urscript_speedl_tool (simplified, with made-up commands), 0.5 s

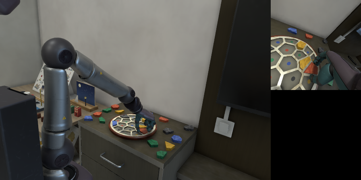R 74 511 897, -1 100 6, 91 -1 40, 40, tips 15 20 124, 24 76 125, 7 73 125, -10 43 56, -22 42 51. Base. Camera 548, 2 32 95, 100 -6 0

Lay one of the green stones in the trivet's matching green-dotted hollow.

speedl(in_tool([0.111, 0.170, -0.031, 0.00, -0.02, 0.02]), a=5)
rq_move(71)
set_thumb([0.000, -0.021, 0.000])
set_index([0.000, 0.018, 0.000])
set_middle([0.000, 0.022, 0.000])
set_ring([0.000, -0.004, 0.014])
set_little([0.001, -0.006, 0.013])
set_base([0.000, 0.000, 0.000])
